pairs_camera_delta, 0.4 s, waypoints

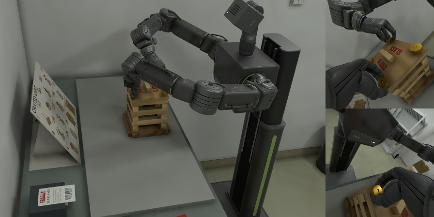R -23 -132 1594, -5 84 53, 73 39 -55, 23, tips 13 20 105, 20 56 106, 6 56 105, -8 34 55, -18 33 49. L -112 -59 1466, -5 85 53, 13 53 -84, 25, tips 12 -19 104, 20 -58 106, 5 -56 106, -8 -34 48, -19 -34 43. Base. Camera 1788, 5 -85 -53

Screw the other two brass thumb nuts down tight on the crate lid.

R: position x=+0 y=+0 z=+1 rotation rx=-2.1 ry=+31.6 rz=+19.9 grip=-18 thumb thumb_x=+1 thumb_y=+10 thumb_z=-2 index index_x=+0 index_y=-4 index_z=-2 middle middle_x=-1 middle_y=-5 middle_z=-2 ring ring_x=+0 ring_y=+0 ring_z=-3 little little_x=+1 little_y=+0 little_z=-3 | L: position x=+1 y=-2 z=-1 rotation rx=+2.9 ry=-48.7 rz=-30.1 grip=+7 thumb thumb_x=+0 thumb_y=+2 thumb_z=+0 index index_x=+0 index_y=-3 index_z=+0 middle middle_x=+0 middle_y=-5 middle_z=+0 ring ring_x=+0 ring_y=+1 ring_z=+3 little little_x=+1 little_y=+1 little_z=+4 | base forward=+0 left=+0 turn_left=+0.0
